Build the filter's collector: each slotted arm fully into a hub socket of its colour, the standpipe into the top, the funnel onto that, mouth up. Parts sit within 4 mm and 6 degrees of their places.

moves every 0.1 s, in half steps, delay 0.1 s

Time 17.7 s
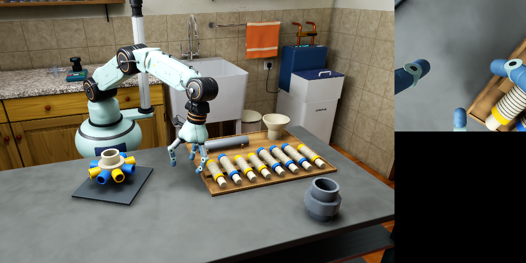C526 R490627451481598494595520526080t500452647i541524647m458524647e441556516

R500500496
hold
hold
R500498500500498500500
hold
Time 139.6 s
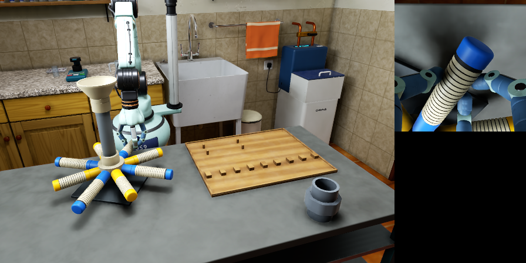C526 R437630487498599490597500476029t500471646i515513643m488514642e428512557

R496498476
R497498477
hold
hold
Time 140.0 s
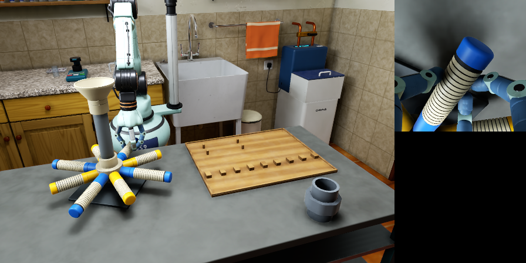C526 R436631485498599490597500476028t500471646i513514642m489514642e428512556

hold
hold
hold
hold
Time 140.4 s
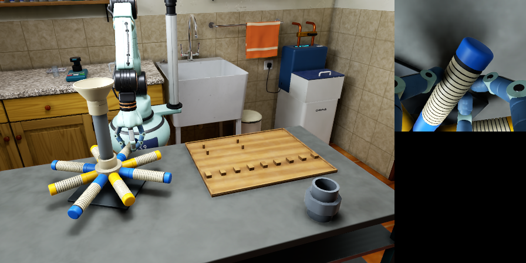C526 R436631484498599489597500476028t500471646i513513642m489514642e428512556

hold
R500498489
R499498487
R497498477
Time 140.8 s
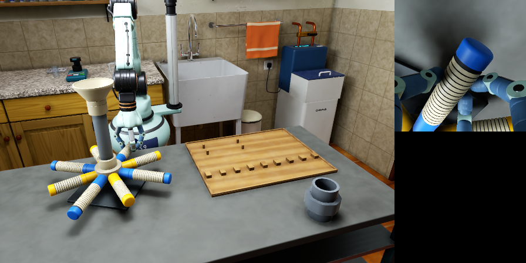C526 R436631484498599489597500476028t500471646i513514642m489514642e428512556

R493498464
R487498447
R485498430
R482500420
